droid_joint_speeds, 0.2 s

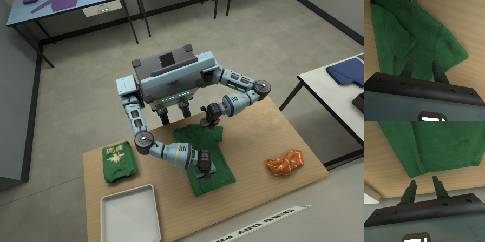R joints 120 2 -101 65 -102 77 -115, 631 3 113, 31 -7 -95, 0 100 -7, 42. L joints 111 50 -89 140 -97 80 -89, 331 141 111, 1 -17 -99, 0 99 -17, 42. Torso joints 395. Base. Camera 776 -110 1131, -48 10 -87, 33 94 -7

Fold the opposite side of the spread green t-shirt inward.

[0.00, 0.03, 0.00, 0.04, 0.00, -0.01, 0.01, 0.62, 0.01, -0.04, 0.00, 0.00, 0.00, 0.01, 0.03, 0.62, 0.000, 0.007, 0.109, 0.09]
